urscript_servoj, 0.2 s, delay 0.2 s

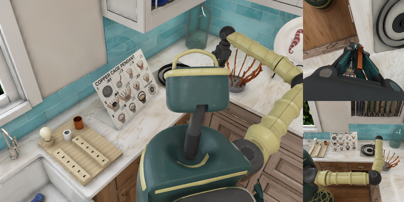R joints 105 62 82 89 -80 -94 -65, 780 -473 188, -1 6 -100, 100 3 -1, 5. Torso joints 673. Base. Camera -445 258 1143, 72 -19 -66, -24 -97 1
servoj([1.8336, 1.0842, 1.4233, 1.5460, -1.3948, -1.6410, -1.1418])
rq_move(243)
set_torso([0.673])
set_base([0.000, 0.000, 0.0000])

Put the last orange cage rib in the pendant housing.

servoj([1.8141, 1.0886, 1.4129, 1.4258, -1.4166, -1.6474, -1.4302])
rq_move(255)
set_torso([0.674])
set_base([0.000, 0.000, 0.0002])
